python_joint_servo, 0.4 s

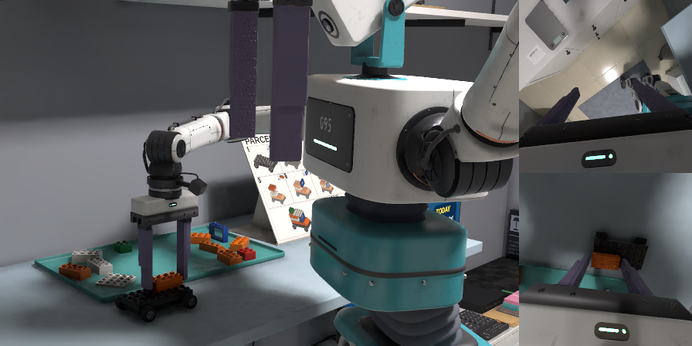R joints 70 70 -80 125 79 -87 -64, 360 -292 51, 1 0 -100, 87 49 0, 74. L joints -6 133 24 82 132 -107 10, 372 427 428, 0 0 -100, 0 -100 0, 128. Torso joints 386. Base. Camera 537 1010 507, -27 -95 -18, -96 27 2
right.servo_j([1.223, 1.215, -1.397, 2.178, 1.379, -1.512, -1.122])
right.gripper.move(0.074)
left.servo_j([-0.104, 2.325, 0.415, 1.424, 2.312, -1.869, 0.176])
left.gripper.move(0.128)
torso.move(0.386)
base.move(0.000, 0.000, 0.000)

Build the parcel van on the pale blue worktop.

right.servo_j([1.253, 1.221, -1.371, 2.190, 1.419, -1.550, -1.122])
left.servo_j([-0.103, 2.324, 0.414, 1.425, 2.311, -1.869, 0.177])
